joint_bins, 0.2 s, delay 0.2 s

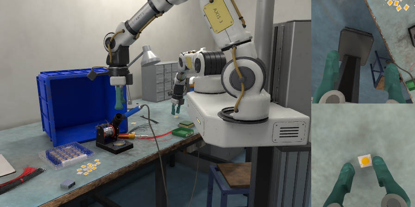R joints 80 83 -10 43 20 49 -49, 135 -748 35, 11 -11 -99, -71 -70 0, 29. L joints -26 18 2 108 -1 54 29, 402 -9 272, 0 0 -100, 0 -100 0, 72. Torso joints 686. Camera 313 835 465, -3 -97 -23, -100 4 -2

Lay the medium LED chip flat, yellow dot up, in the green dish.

128 132 128 124 128 128 128 103 128 128 128 128 128 128 128 255 128
